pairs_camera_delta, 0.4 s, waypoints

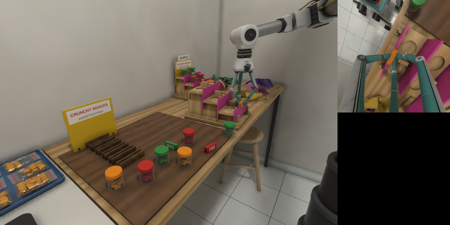R 335 -45 835, 6 94 34, -76 -18 62, 5, tips 0 -16 198, 7 3 198, -3 3 198. Base. Camera 370, -6 -93 -36

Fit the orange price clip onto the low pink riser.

position x=+2 y=+0 z=+0 rotation rx=-0.1 ry=+0.0 rz=-0.1 grip=+8 thumb thumb_x=-1 thumb_y=+24 thumb_z=-9 index index_x=-10 index_y=-13 index_z=-6 middle middle_x=+14 middle_y=-22 middle_z=-11 | base forward=+0 left=+0 turn_left=+0.0
